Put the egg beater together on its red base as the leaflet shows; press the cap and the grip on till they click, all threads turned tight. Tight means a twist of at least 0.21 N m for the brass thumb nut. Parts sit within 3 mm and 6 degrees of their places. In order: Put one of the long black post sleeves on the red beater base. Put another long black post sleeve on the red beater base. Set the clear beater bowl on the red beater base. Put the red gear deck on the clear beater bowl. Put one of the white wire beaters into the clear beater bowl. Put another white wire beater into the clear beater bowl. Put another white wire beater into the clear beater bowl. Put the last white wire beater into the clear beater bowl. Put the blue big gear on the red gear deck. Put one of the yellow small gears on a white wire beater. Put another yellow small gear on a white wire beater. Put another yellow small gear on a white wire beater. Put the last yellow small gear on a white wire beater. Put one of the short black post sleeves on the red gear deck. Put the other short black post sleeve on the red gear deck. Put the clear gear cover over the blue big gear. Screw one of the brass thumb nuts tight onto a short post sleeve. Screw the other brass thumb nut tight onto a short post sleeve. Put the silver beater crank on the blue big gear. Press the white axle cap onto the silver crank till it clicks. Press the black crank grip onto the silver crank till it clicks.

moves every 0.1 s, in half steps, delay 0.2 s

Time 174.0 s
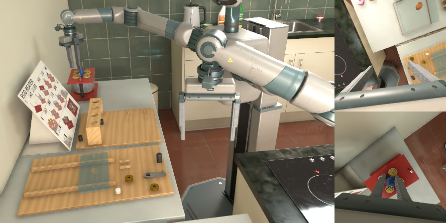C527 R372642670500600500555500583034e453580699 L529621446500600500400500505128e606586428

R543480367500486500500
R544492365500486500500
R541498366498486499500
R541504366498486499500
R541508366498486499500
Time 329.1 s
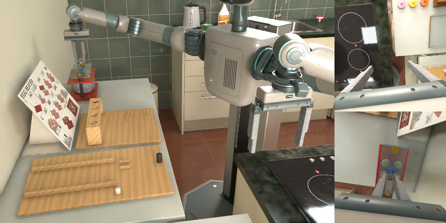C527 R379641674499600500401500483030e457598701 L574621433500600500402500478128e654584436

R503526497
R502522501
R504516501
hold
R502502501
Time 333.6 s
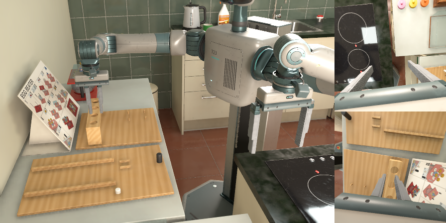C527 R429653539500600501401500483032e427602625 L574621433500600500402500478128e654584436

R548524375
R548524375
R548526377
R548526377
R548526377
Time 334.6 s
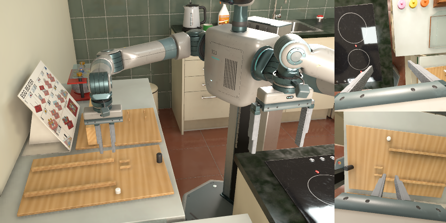C527 R449666485500600501401501483032e443606572 L574621433500600500402500478128e654584436

R546534382
R541532396
R530526419
R519516449
R508508477
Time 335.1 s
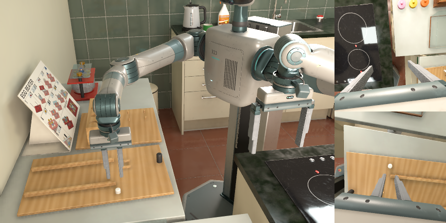C527 R458673462500600501401501483032e462607548 L575621433500600500402500478128e654584436

hold
hold
hold
hold
hold
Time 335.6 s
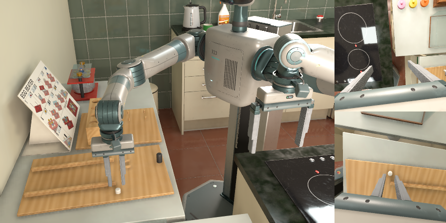C527 R458674460500600501401500483032e466607545 L574621433500600500402500478128e654584436

hold
R500496504
R500496506
hold
hold
hold
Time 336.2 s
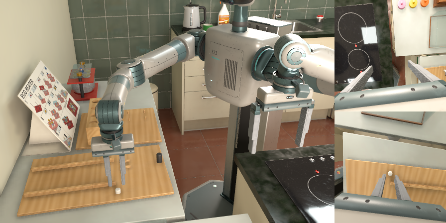C527 R458673460500600500401500483032e465607545 L574621433500600500402500478128e654584436

R503506497
R505516491
R507528492
R506534496
R504532500
R501522503
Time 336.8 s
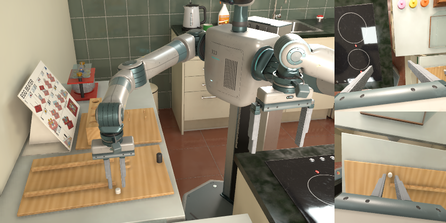C527 R459677458500600501401500483032e468609543 L574621433500600500402500478128e654584436

R499510502
R500504504
R500500504
hold
hold
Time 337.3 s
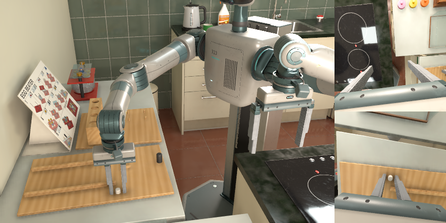C527 R459681458500600500401500483032e468611543 L574621433500600500402500478128e654584436

R500498504498498499468
hold
hold
R501498503500500500500
hold
hold
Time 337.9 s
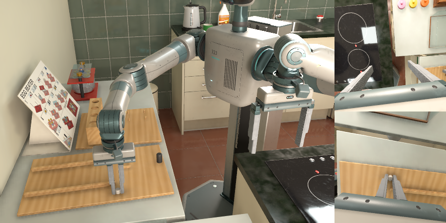C527 R459681458500600500402500483017e468611544 L574621433500600500402500478128e654584436

hold
hold
R498478510
R494458523
R482438553
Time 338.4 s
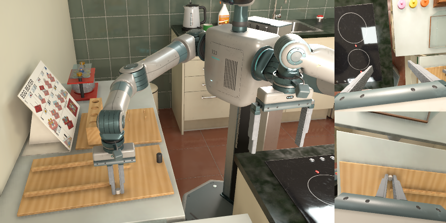C527 R459681458500600500401500483017e468611544 L574621433500600500402500478128e654584436

R471432583
R462434610
R457442623
R457448629
R456454631
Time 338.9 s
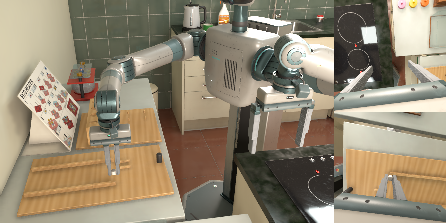C527 R453668475499600499402499483017e450606561 L574621433500600500402500478128e654584436

R456458631
R453460632
R453462632
R453464634
R453466634
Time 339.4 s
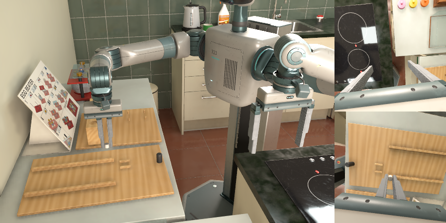C527 R443659502499600499402499483017e435603587 L574621433500600500402500478128e654584436

R453468634
R453470634
R453470632
R453470634e488470624 Le494498498
R453472634e494464626
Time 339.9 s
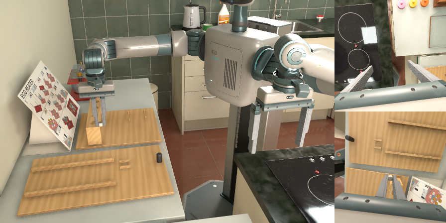C527 R433652530500600499402499483017e428601614 L574621433500600500402500478128e654584436

R455472635
R455474633
R453476632
R453476632
R453478634
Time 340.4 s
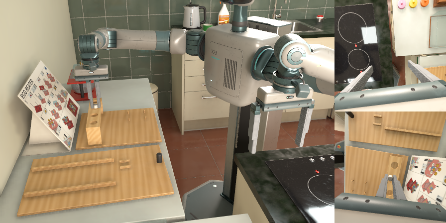C527 R422647558500600499402500483017e428596642 L574621433500600500402500478128e654584436

R453476632
R453478634
R453478634
R453480632e538492593
R453480632
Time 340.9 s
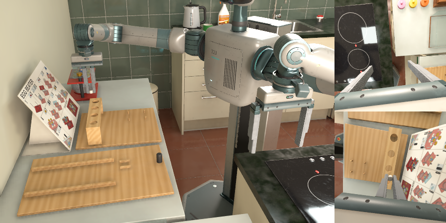C527 R411642589500600499402500483017e435596666 L574621433500600500402500478128e654584436

R453482632
R453482632
R453484632
R453484634
R453486634
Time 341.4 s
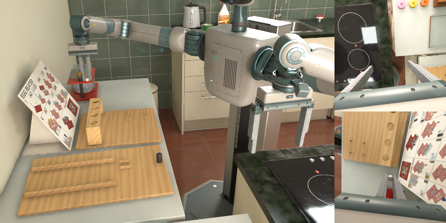C527 R402638614500600499402500483017e444595684 L574621433500600500402500478128e654584436

R453486634
R455488633
R455490633
R453492632
R453496632
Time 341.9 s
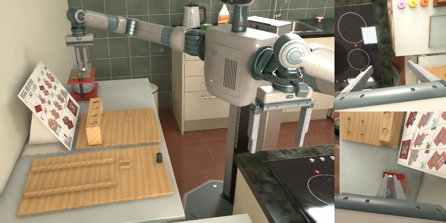C527 R391636643500600499402500483017e452596696 L574621433500600500402500478128e654584436

R455500633
R457502627
R464504604
R474506576504500501500
R486504544
